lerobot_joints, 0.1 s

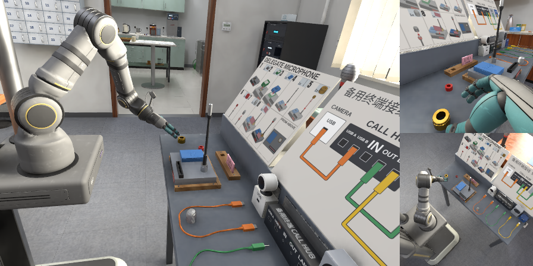R joints -27 34 28 121 89 -67 24, 433 227 856, 65 26 -71, 38 -93 0, 49, tips 13 9 105, 20 70 106, 5 70 106. Torso joints 508. Base. Camera 331 -648 1266, 22 88 -42, 98 -20 8
{"j1.pos": -27.4, "j2.pos": 33.7, "j3.pos": 27.7, "j4.pos": 121.2, "j5.pos": 89.0, "j6.pos": -66.7, "j7.pos": 24.5, "grip.pos": 60, "thumb_x.pos": 13.1, "thumb_y.pos": 8.8, "thumb_z.pos": 104.9, "index_x.pos": 20.0, "index_y.pos": 69.9, "index_z.pos": 105.6, "middle_x.pos": 5.1, "middle_y.pos": 70.0, "middle_z.pos": 105.5, "t1.pos": 508.5, "forward.pos": 0.0, "left.pos": 0.0, "turn_left.pos": 0.0}

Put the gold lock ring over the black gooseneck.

{"j1.pos": -27.3, "j2.pos": 33.6, "j3.pos": 27.6, "j4.pos": 121.6, "j5.pos": 88.6, "j6.pos": -66.4, "j7.pos": 24.9, "grip.pos": 60, "thumb_x.pos": 13.1, "thumb_y.pos": 8.6, "thumb_z.pos": 104.9, "index_x.pos": 20.1, "index_y.pos": 69.7, "index_z.pos": 105.6, "middle_x.pos": 5.1, "middle_y.pos": 70.1, "middle_z.pos": 105.5, "t1.pos": 508.5, "forward.pos": 0.0, "left.pos": 0.0, "turn_left.pos": 0.0}
